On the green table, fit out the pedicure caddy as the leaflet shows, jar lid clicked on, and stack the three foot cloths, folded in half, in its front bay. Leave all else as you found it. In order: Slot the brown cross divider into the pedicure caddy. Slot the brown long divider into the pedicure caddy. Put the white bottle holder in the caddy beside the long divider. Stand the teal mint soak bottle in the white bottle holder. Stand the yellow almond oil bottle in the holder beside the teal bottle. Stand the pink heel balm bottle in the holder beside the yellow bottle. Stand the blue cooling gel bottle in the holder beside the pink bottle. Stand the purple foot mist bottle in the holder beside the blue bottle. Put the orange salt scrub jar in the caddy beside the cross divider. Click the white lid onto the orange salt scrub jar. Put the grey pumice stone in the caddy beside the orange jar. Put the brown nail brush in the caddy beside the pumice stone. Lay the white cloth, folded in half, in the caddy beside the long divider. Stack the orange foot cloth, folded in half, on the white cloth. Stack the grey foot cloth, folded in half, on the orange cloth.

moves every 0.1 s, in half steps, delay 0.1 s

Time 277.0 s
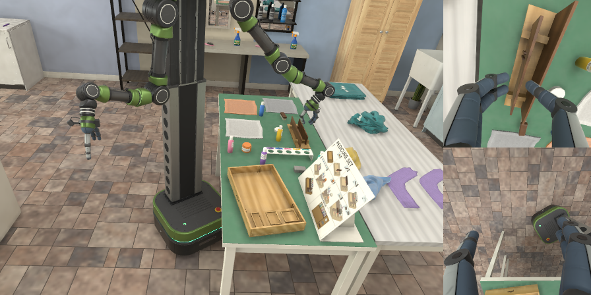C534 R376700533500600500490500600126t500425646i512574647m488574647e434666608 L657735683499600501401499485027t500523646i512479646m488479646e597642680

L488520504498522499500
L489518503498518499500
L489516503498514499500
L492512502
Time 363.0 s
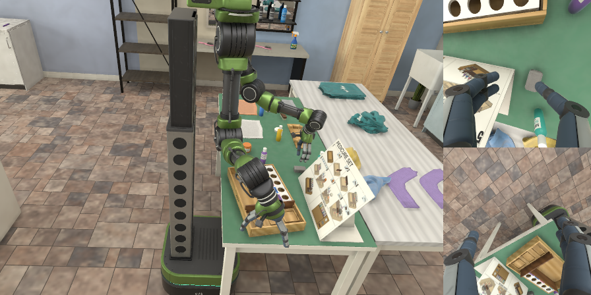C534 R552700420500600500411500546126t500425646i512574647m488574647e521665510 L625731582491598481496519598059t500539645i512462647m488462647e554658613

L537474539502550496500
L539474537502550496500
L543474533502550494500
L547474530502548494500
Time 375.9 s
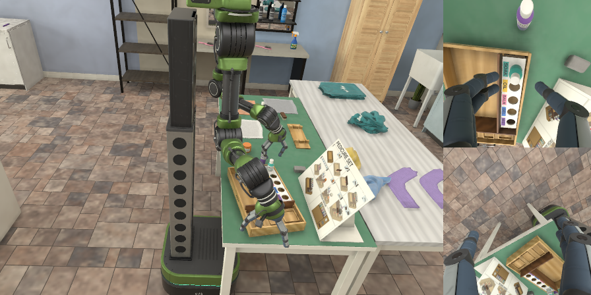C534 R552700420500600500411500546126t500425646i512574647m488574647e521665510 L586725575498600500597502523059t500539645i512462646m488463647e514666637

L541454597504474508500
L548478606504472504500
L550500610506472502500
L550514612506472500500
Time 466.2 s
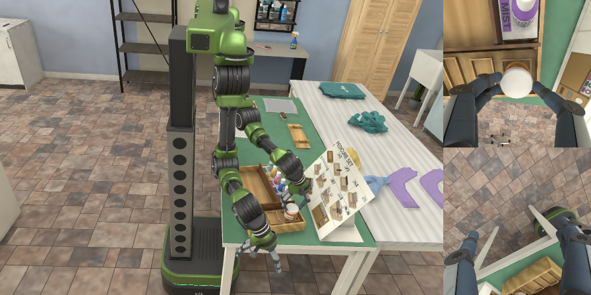C534 R552735420500600500411500546126t500425646i512574647m488574647e521700511 L598739494497600500600503506048t500533645i512468647m488468647e546676572

L496502502
L496506502
L496506502
L498508502
L498508502
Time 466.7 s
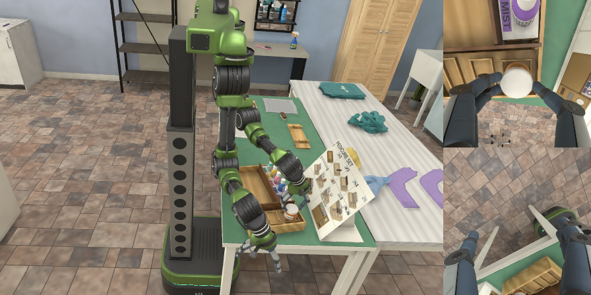C534 R552735420500600500411500546126t500425646i512574647m488574647e521700511 L597740494497600500600503506048t500533645i512468647m488468647e546676572

L498506502
L498506502
hold
hold
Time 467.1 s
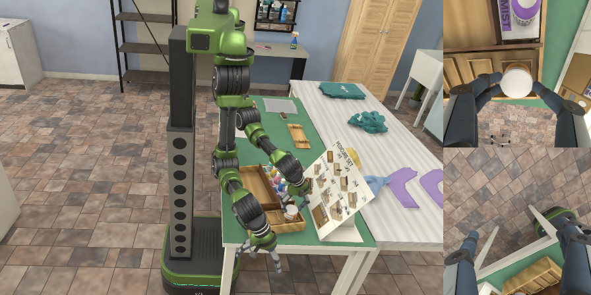C534 R552735420500600500411500546126t500425646i512574647m488574647e521700511 L597741494497600500600503506048t500533645i512468647m488468647e546676572

hold
Lt500484496i500513497m500513497
Lt500475492i500520494m500520494
L498502502t500472491i500522494m500523494
L498504502t500472491i500523494
L498506502m500523494
L498508502
hold
L498510504
hold
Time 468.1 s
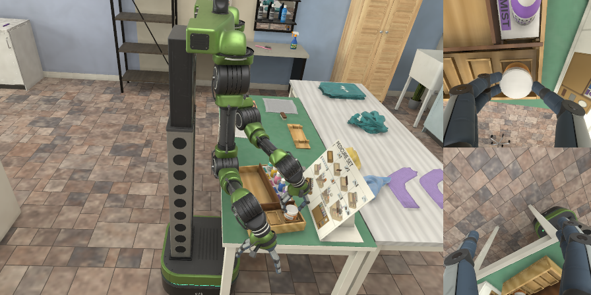C534 R552735420500600500411500546126t500425646i512574647m488574647e521700511 L598741494497600500600503506047t500532645i512468646m488468646e546675571

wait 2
L496506504
L496502504
L496498504
L496494504
L496492502
L498490502
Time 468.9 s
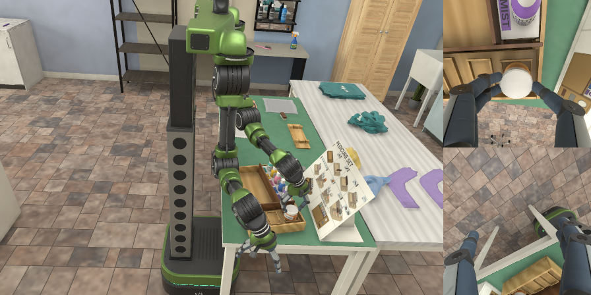C534 R552735420500600500411500546126t500425646i512574647m488574647e521701511 L598741494497600500600503506047t500532645i512468646m488468646e546676572

L498490502
hold
hold
hold
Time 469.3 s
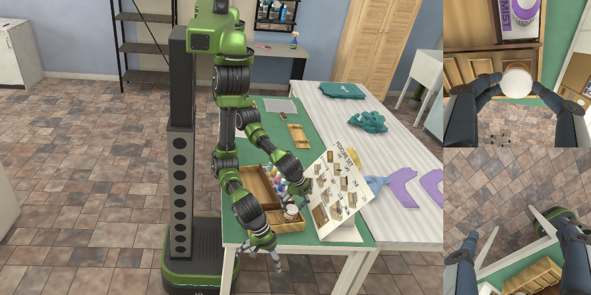C534 R552735420500600500411500546126t500425646i512574647m488574647e521700511 L597740494497600500600503506047t500532645i512468646m488468646e546676572

L498494502t500471490i500523493m500524493
L498492502i500524493
L498492502m500525493
hold
L498500502
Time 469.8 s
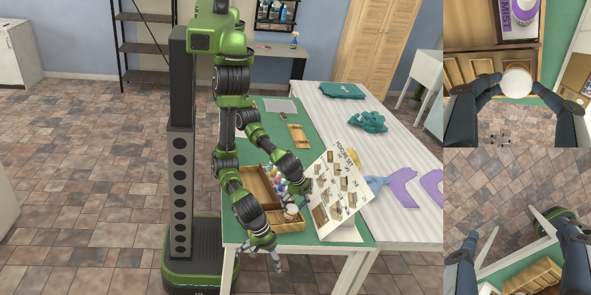C534 R552735420500600500411500546126t500425646i512574647m488574647e521700511 L598739494497600500600503506047t500532645i512468646m488468646e546676572

L498502502
L498506502
L498508502
L498508502
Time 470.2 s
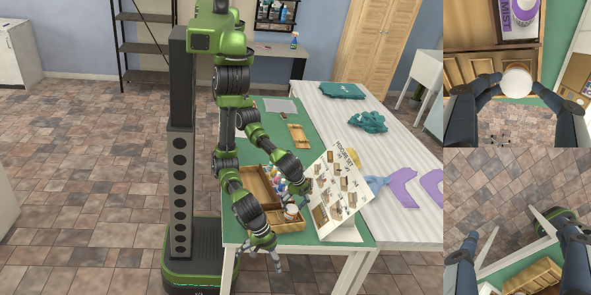C534 R552735420500600500411500546126t500425646i512574647m488574647e521700511 L597740494497600500600503506047t500532645i512468646m488468646e546676572

L498508502
L498506502
L498506502
L498506502
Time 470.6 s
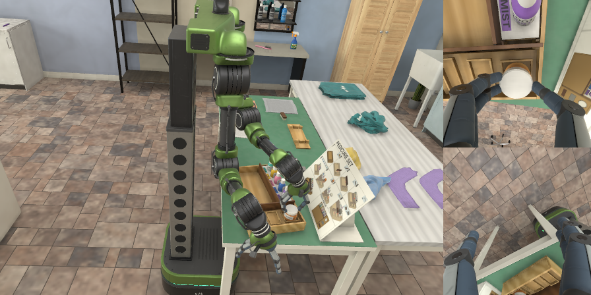C534 R552735420500600500411500546126t500425646i512574647m488574647e521700511 L597741494497600500600503506046t500532645i512468646m488468646e546676572

L498510502
L498512502
L498516502
L498518504
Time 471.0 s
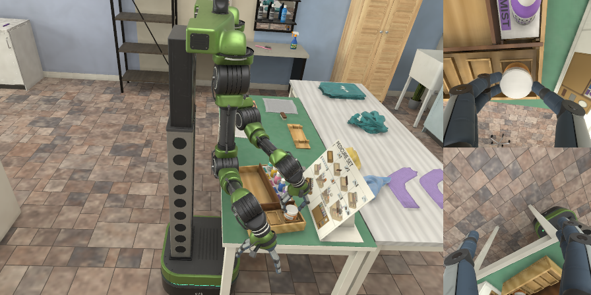C534 R552735420500600500411500546126t500425646i512574647m488574647e521700511 L598742494497600500600503506046t500531645i512468646m488468646e546675571

L496520504
L496522504
hold
L496522504t500471489m500524493
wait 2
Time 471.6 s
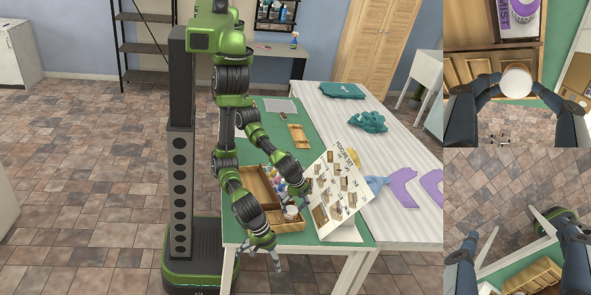C534 R552734420500600500411500546126t500425646i512574647m488574647e521700511 L598742494497600499600503506046t500531644i512468646m488468646e546675571

hold
L496518504
L496514504
L496508504
L496504504
L496500504
L496494504
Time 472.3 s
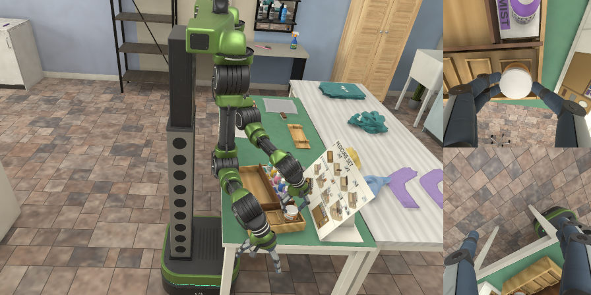C534 R552735420500600500411500546126t500425646i512574647m488574647e521701510 L598742494497600500600503506046t500531644i512467646m488467646e546675571

L496492502
L496488502
hold
hold
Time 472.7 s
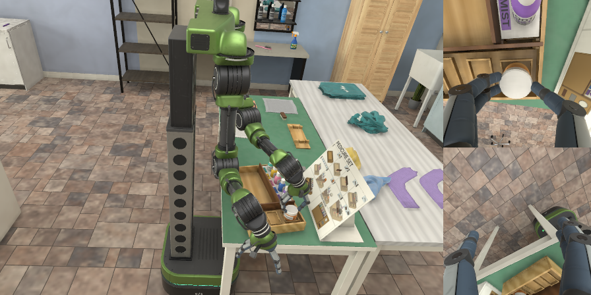C534 R552735420500600500411500546126t500425646i512574647m488574647e521701511 L598741494497600500600503506046t500531644i512467646m488467646e546675572

hold
hold
L500500502
L500502502
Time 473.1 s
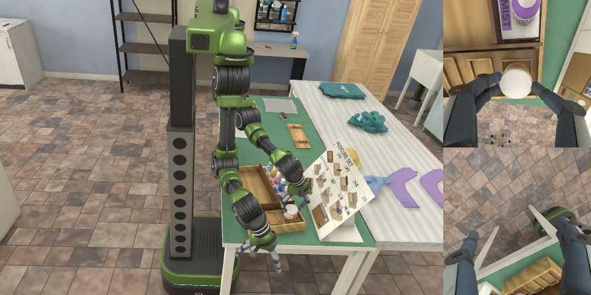C534 R552735420500600500411500546126t500425646i512574647m488574647e521700511 L597741494497600500600503506046t500531644i512467646m488467646e546675572

L500504502
L500504502
hold
hold
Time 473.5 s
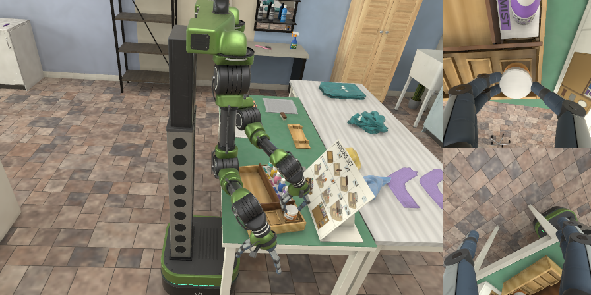C534 R552735420500600500411500546126t500425646i512574647m488574647e521700511 L598741494497600500600503506046t500531644i512467646m488467646e546675571

L498500504
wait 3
Lt500485497i500513498m500513498
Lt500500501i500501500m500501500
Lt500501500i500499500m500499500
Lt500502500i500497500m500497500
Lt500503499i500496500m500497500
Lt500506500i500494500m500494500
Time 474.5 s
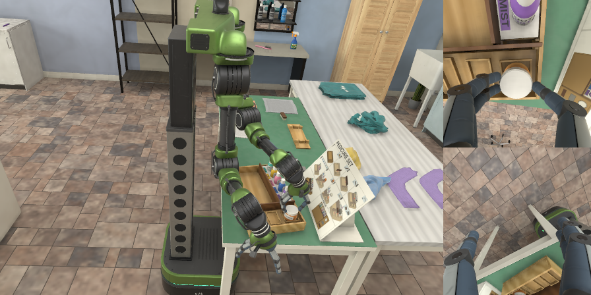C534 R552735420500600500411500546126t500425646i512574647m488574647e521700511 L598742494497600500600503506051t500533644i512465647m488465647e546675572

Lt500507501
Li500497500m500497500
hold
hold
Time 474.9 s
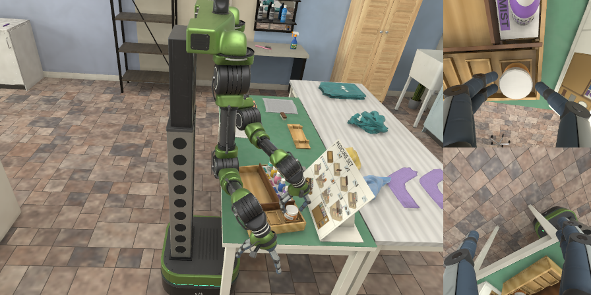C534 R552735420500600500411500546126t500425646i512574647m488574647e521700511 L598742494497600500600503506063t500540645i512460647m488460647e546675572

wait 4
L498480502t500497500i500502500m500502500
L500462502t500489499i500508499m500508499
L502438506500498500500t500496500i500503500m500503500
L509426516500492500500t500487498i500511499m500511499
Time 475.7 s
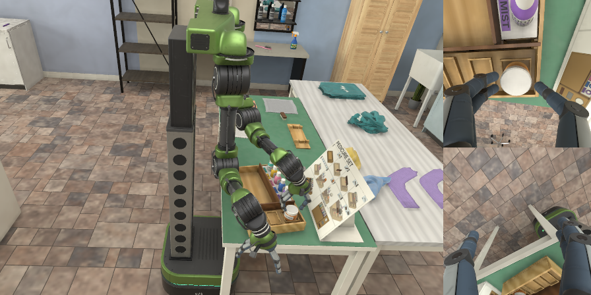C534 R552735420500600500411500546126t500425646i512574647m488574647e521700511 L598739494497600500600503506054t500535645i512464646m488464646e546676572

L523420539500480498500t500504501i500499501m500499501
L538424565502468498500t500504501
L549434590502458498500
L554448608502454498500
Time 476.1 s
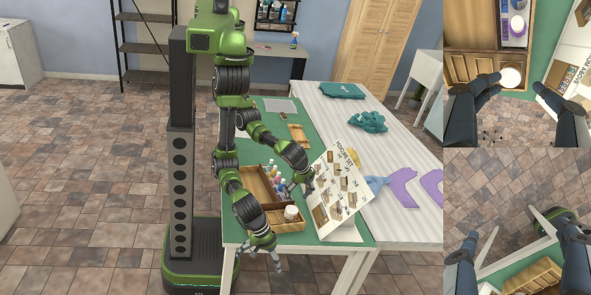C534 R552735420500600500411500546126t500425646i512574647m488574647e521700511 L602726501498600500598502517053t500536645i512465647m488465647e547677574

L554464620502450498500
L548480628502450500500
L542498629502448500500
L538514629502448498500
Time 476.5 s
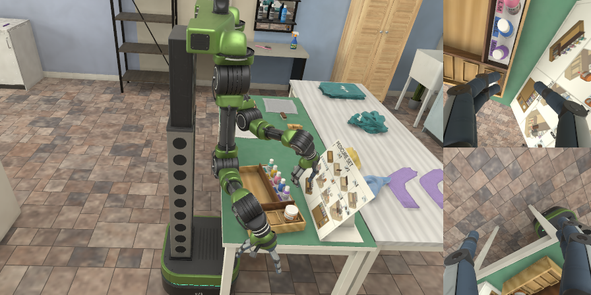C534 R552735420500600500411500546126t500425646i512574647m488574647e521700511 L611721519498600499590502543056t500537646i512464647m488464647e550682582

L532528629502448498500
L528538627500448498500
L522546629500450498500
L518550629500450498500
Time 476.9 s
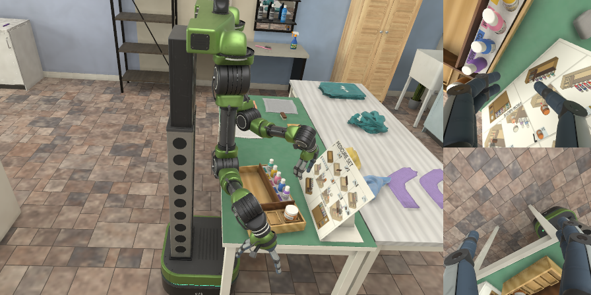C534 R552735420500600500411500546126t500425646i512574647m488574647e521700511 L617725539499600499574501567056t500537646i512464647m488464647e550687592

L513548632500452498500
L507542634502454498500
L499536636502456498500
L493532636504456498500
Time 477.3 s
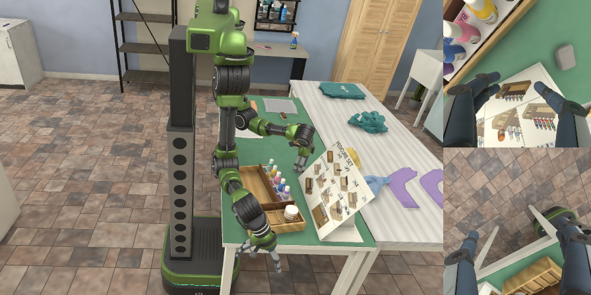C534 R552735420500600500411500546126t500425646i512574647m488574647e521700511 L619733560501600499554501584056t500537646i512464647m488464647e548692603

L493530634502456498500
L494530628502454496500
L504532610500456492500
L513532588498458488500
